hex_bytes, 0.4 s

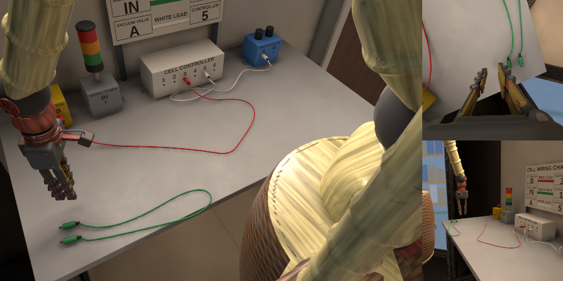R -293 643 432, 0 100 0, 9 0 -100, 28. Base. Camera 729, 5 73 68, 100 -7 0

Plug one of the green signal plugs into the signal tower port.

860A0B91B7F97FE522CA0800800800
